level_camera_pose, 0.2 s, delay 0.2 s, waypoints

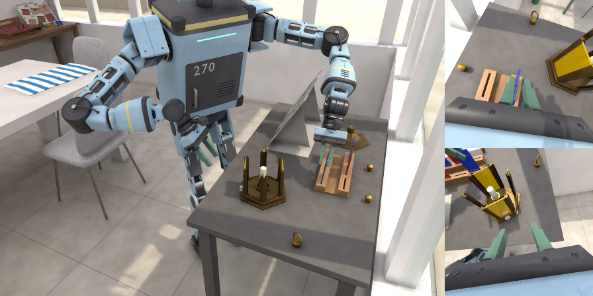R -63 632 898, 55 81 -20, -35 0 -94, 50. L 344 696 937, -26 77 -59, -92 0 40, 17. Base. Camera 806, -2 55 84, 100 4 0
R484658474555581480465500406050 L586674484474577441408500540017 B500500500

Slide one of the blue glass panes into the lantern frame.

R484658474554582480465500406050 L586674484475577441408500539000
